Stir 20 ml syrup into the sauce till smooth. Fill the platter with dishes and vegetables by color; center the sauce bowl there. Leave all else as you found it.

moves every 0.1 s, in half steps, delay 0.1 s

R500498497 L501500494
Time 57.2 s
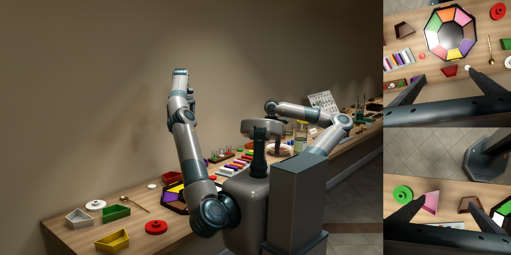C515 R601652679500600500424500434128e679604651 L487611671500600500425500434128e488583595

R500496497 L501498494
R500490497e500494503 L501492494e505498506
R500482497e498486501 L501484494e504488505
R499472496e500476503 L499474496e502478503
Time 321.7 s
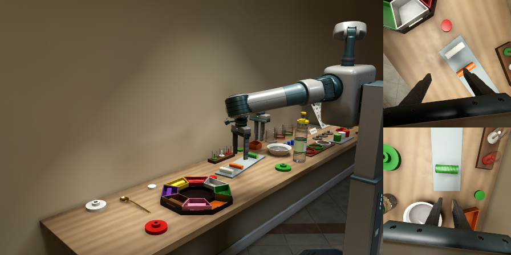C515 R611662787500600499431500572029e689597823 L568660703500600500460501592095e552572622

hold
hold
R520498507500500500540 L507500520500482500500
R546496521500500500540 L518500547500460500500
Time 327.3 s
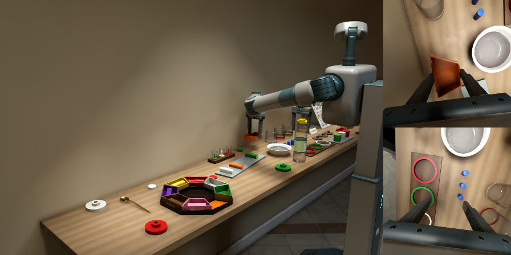C515 R690660825500600500430500572095e773583836 L606663810500600500558500419076e583594724

L440496343499570498500e394500369
L439498338499570498500e405500364
L437498340499568498500e416494361
L437498340497568500500e425488356
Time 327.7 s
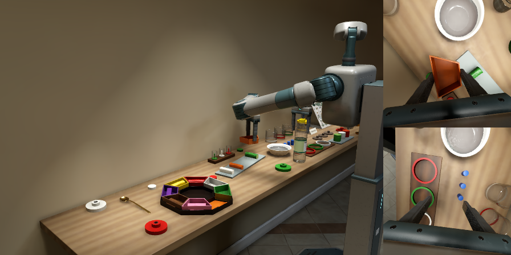C515 R690660825500600500430501572095e773583836 L597662788500600501527501404076e569595707

L437500340497568500500e434484355
L437500340497568500500e443480350
L437500340499568498500e452476346
L437498340499568498500e461470342
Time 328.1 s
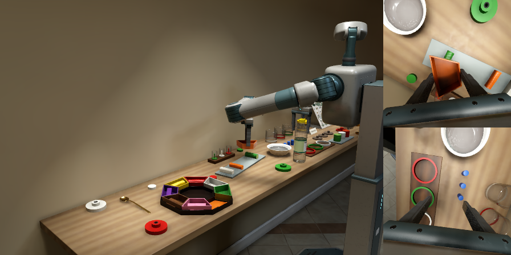C515 R690660825500600500430501572095e774583836 L585662759500600500483500401076e555591675

L437500340499568498500e471466342
L438498341499568498500
L440498343500568500500
L440498343500568500500
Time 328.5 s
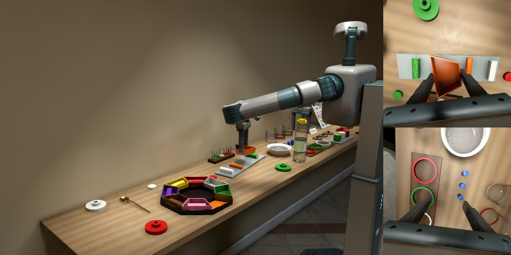C515 R690660824500600500430500572095e774583836 L574662733501600500446501416076e551585647

L440498343498568501500
L438498344498568501500
L438498344500566500500
L438498344500566500500
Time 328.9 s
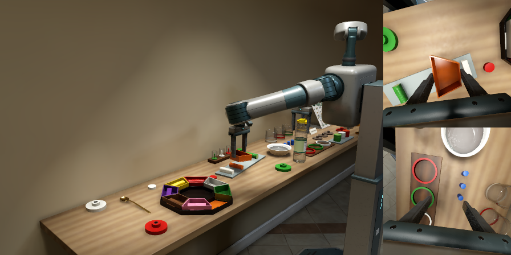C515 R690660824500600500430500572095e773583836 L564662707501600500417500444076e554578620

L440496343500566500500
L441496344498568501500
L439496346498568501500
L439498346498568501500
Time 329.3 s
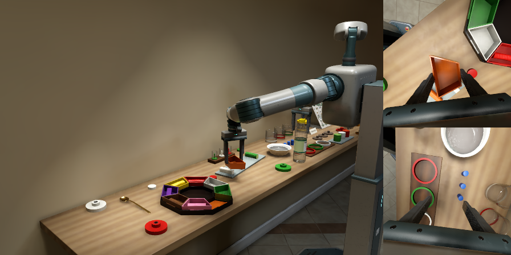C515 R690660824500600500430500572095e773583836 L554662684501600500403501474076e561572602

L438498344498568501500
L438496344500568500500
L438496344500568500500
L438496344501568502500
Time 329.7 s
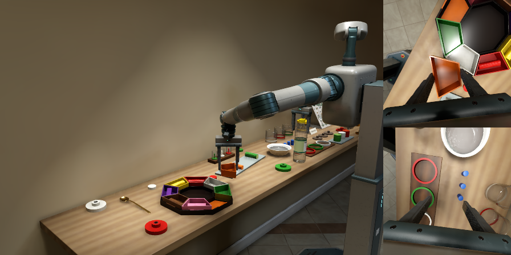C515 R690660824500600500430500572095e773583836 L542662655501600500402501518076e575561581

L439496346500568503500e555466444
L440498347500568503500e548472454
L446504361498564501500e536482468
L453514378500558500500e521488482
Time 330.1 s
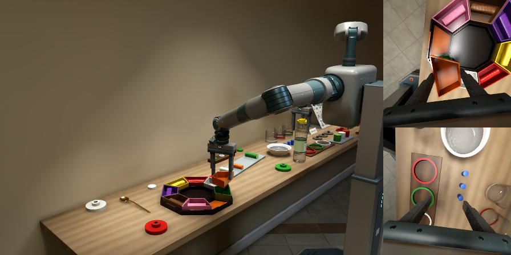C515 R690660824500600500430500572095e773583836 L532662629501600500416501554076e584555573

L468530414498540501500e505504494
L483540448e495510504
L493532478e492510506
Le494506505
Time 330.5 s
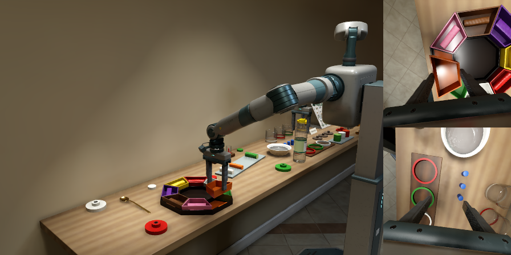C515 R689659824500600500430500572095e773583836 L526668615501600500430501571076e584556572

hold
hold
hold
hold
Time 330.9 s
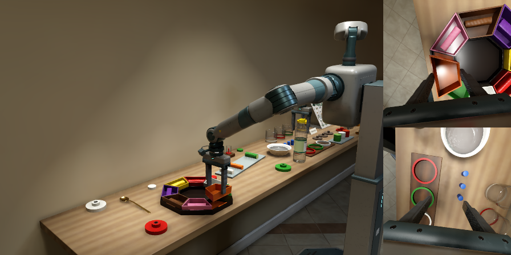C515 R690660824500600500430500572095e773583836 L526669614500600499430501571076e584556572

L503498500502502499500
L501500494
L497506482500500500500
L496520478500498500500
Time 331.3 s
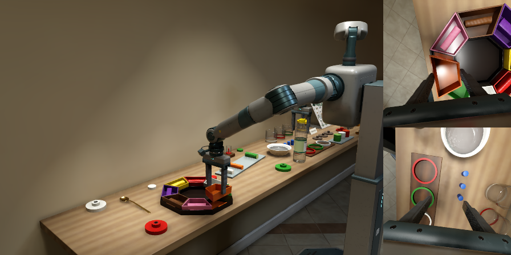C515 R690660824500600500430500572095e773583836 L526670614501600500430501572076e584556572

L497536482
L498548491
L500550497
L502540499
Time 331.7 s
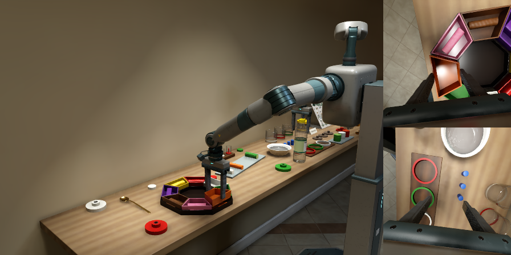C515 R690659824500600500430500572095e773583836 L525676611501600500430501571076e581558575

hold
L504506499
L504498499
hold
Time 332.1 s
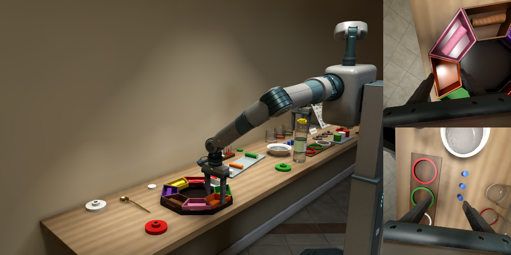C515 R690660824500600500430500572095e773583836 L525680611501600500430501571076e580559576

hold
L503498500500500500512
hold
hold
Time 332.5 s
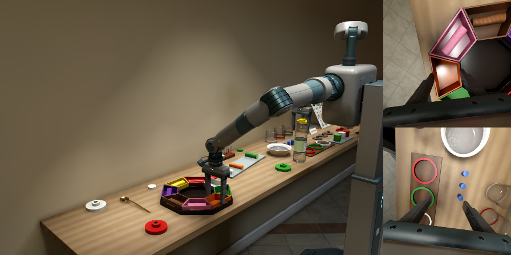C515 R690660824500600500430500572095e773583836 L525680611500600500430501571088e580559576

hold
L502494499
L502476499
L501452502
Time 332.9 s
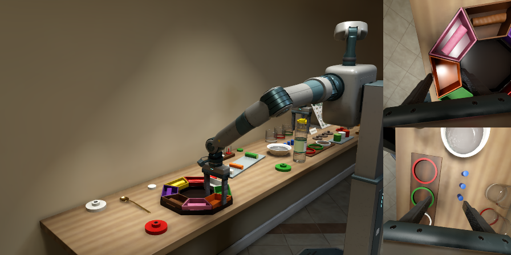C515 R690660824500600500430500572095e773583836 L525680611501600500430501571088e581559575

L505420514
L511402532500496500460
L518414561500474500460
L525444586500448500460
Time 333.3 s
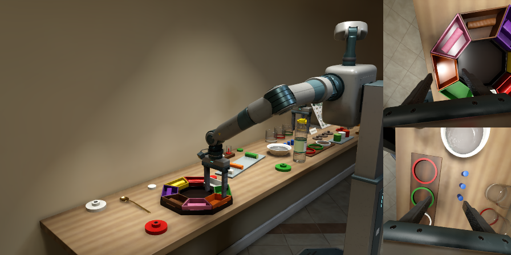C515 R690659824500600500430500572095e773583836 L526668614500600500429500570064e585555572

L531476614500430500485
L534494635500422500500
L538502647500418500500
L541504652500416500500
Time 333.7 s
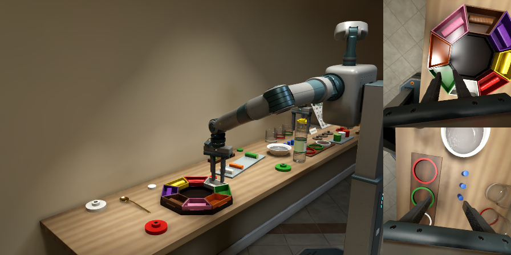C515 R690660824500600500430501572095e773583836 L530663633500600500407500538034e579558577

L544504652500416500500
L542504653500418500500
L541504652500418500500
L541504652500418500500
